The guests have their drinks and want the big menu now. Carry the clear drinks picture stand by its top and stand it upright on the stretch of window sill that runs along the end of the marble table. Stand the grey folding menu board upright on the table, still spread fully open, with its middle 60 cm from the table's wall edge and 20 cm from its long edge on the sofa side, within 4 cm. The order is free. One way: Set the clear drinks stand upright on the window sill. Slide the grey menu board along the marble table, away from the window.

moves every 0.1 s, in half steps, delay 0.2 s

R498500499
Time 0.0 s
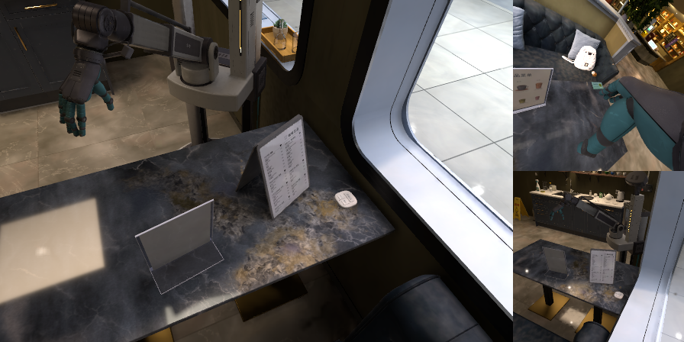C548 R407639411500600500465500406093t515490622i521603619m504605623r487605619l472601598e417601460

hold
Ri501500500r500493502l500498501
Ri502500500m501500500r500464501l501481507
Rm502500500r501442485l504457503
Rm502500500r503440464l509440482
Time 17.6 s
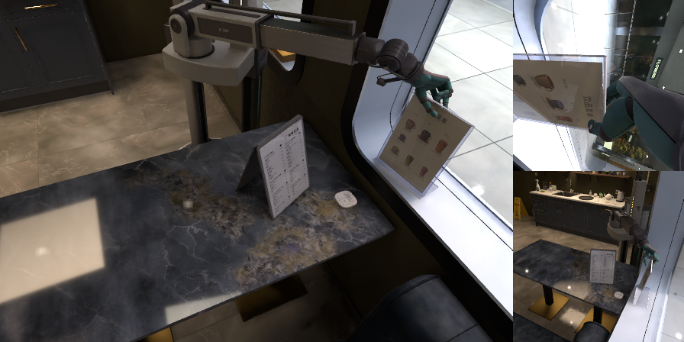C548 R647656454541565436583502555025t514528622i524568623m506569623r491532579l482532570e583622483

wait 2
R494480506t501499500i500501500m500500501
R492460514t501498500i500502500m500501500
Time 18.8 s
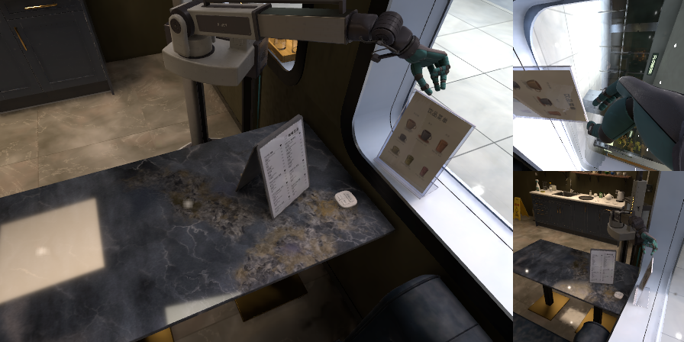C548 R633638456540568438587494550031t515525622i524571623m506571623r491532579l482532570e566606484

R381508446533518492500
R384520444535520493500
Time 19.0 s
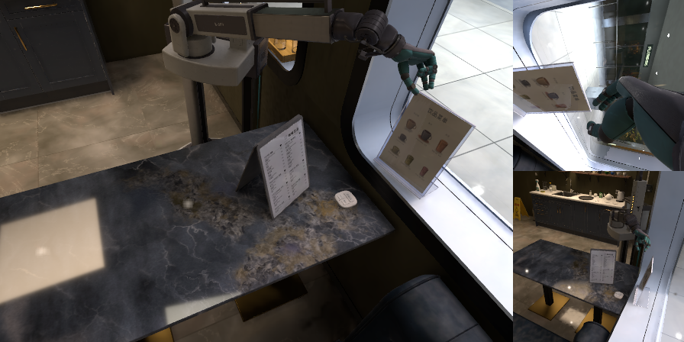C548 R623636453539571442589488545031t515525622i524571623m506571623r491532579l482532570e560606482

R388530442535520493500
R388540442536520494500
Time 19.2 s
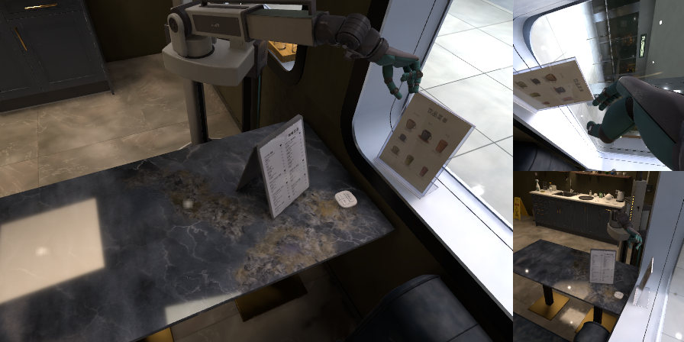C548 R607638446537578450591478535031t515525622i524571623m506571623r491532579l482532570e543608474

R391548441538518495500
R394552443540518496500t500499500
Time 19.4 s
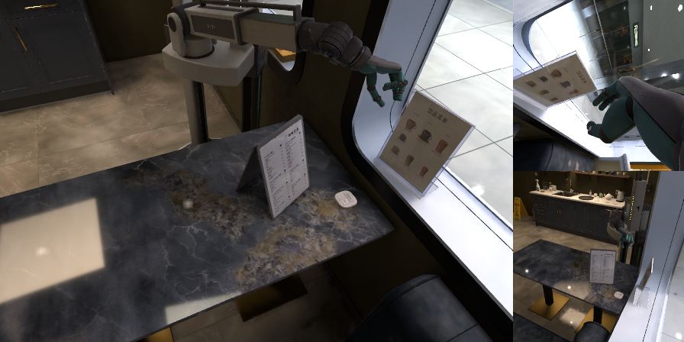C548 R595642440536583458593472524031t515525622i524571623m506571623r491532579l482532570e532612468

R398558445541518494500
R398564448541518494500
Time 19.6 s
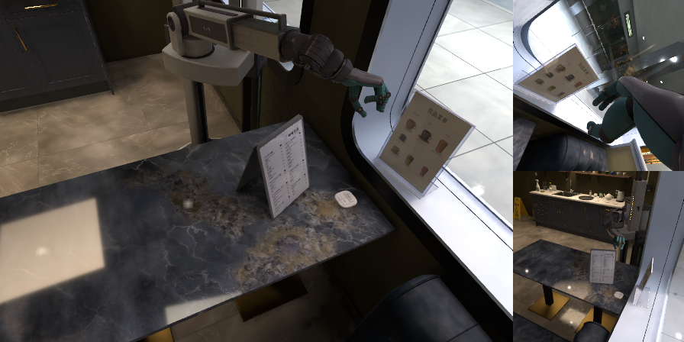C548 R584648434536588468593467513031t515525622i524571623m506571623r491532579l482532570e522617461

R400568449541516494500
R401570452542514493500
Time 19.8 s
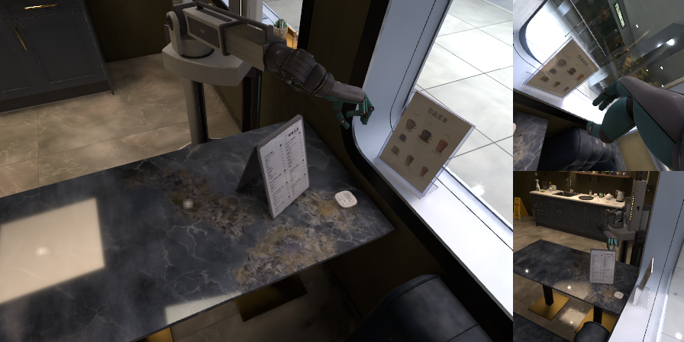C548 R572654429536591480593463501032t515524622i524571623m506571623r491532579l482532570e512623454

R400574453543514491500
R399578458543516491500i500501500
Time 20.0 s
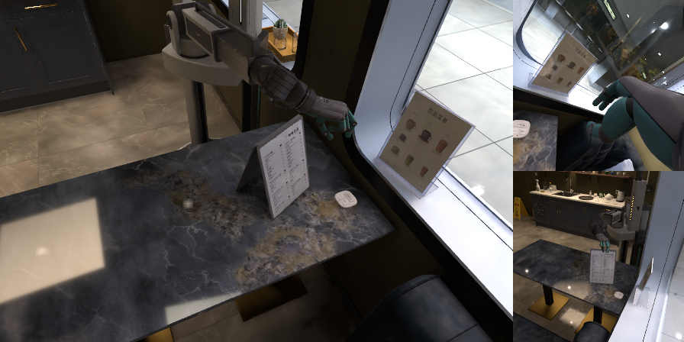C548 R562662424538592492592462490032t515524622i524571623m506571623r491532579l482532570e503630448

R402582464543514491500
R403586467544512489500
